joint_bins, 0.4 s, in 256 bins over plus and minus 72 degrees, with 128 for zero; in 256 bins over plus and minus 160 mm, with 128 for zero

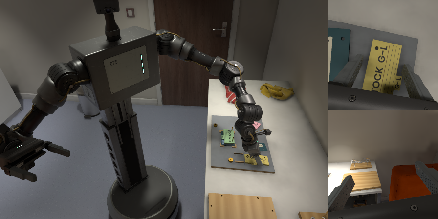R joints -10 50 60 131 -63 11 -113, 433 -450 1304, 87 49 -7, 49 -83 27, 110. L joints 68 31 -91 66 -61 -37 -22, 651 356 885, 35 29 -89, 63 -78 0, 71. Torso joints 872. Base. Camera 974 -445 1778, -64 48 -60, 64 77 -7

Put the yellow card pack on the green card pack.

128 128 128 128 128 128 128 255 127 127 128 126 130 128 127 164 128 128 128 128
